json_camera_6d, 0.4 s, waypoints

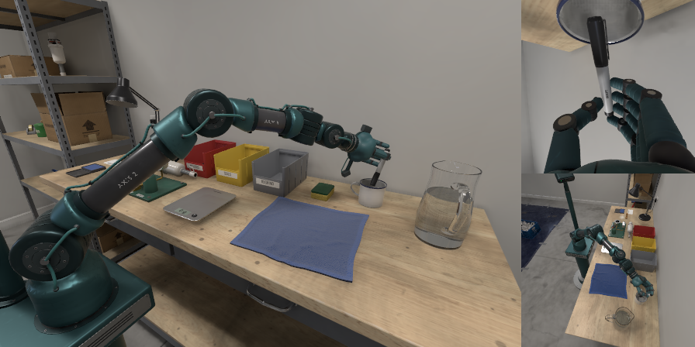R 417 -62 841, 88 22 43, -35 -32 88, 12, tips 0 -16 144, 35 11 146, 12 13 146, -12 14 147, -35 5 144. Camera 423, -2 -94 -35
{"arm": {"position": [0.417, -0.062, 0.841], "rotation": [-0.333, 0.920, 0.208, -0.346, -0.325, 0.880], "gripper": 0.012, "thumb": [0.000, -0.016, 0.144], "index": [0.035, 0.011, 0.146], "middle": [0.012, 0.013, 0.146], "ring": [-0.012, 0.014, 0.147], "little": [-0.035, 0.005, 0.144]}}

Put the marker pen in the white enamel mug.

{"arm": {"position": [0.417, -0.020, 0.856], "rotation": [-0.334, 0.920, 0.208, -0.346, -0.325, 0.880], "gripper": 0.000, "thumb": [0.000, -0.007, 0.140], "index": [0.035, 0.007, 0.145], "middle": [0.012, 0.009, 0.145], "ring": [-0.012, 0.007, 0.144], "little": [-0.035, 0.005, 0.144]}}
